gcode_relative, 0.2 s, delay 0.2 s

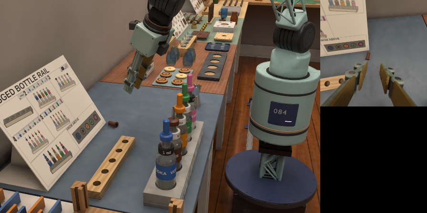R 613 -567 185, -14 -40 -91, -96 29 2, 37. Base. Camera 1703 -175 665, -87 -23 -44, -26 97 0

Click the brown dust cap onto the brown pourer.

G91 G1 X-1.6 Y-32.9 Z-20.9 A9.6 B-3.4 C-1.6 S37.0
